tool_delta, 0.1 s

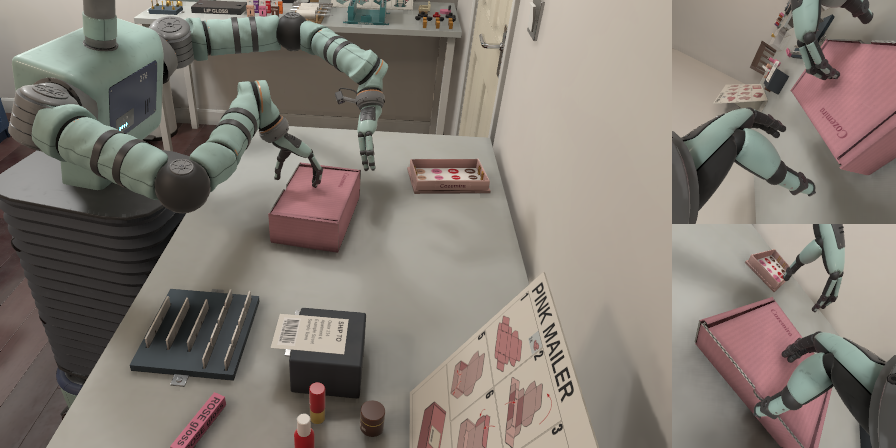R -81 628 1100, -9 100 1, 99 9 -8, 71, tips 13 -3 104, 17 80 105, 4 82 106. L 85 601 1144, 18 97 -14, 14 11 98, 75, tips 13 4 105, 18 -83 105, 3 -83 105. Base. Camera 726, 1 56 83, 100 -1 0

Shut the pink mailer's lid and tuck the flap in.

R472487465494500498478t500512500i500487500m500489499 L526496483509503476491t500495499i500504500m500505500 B500500500
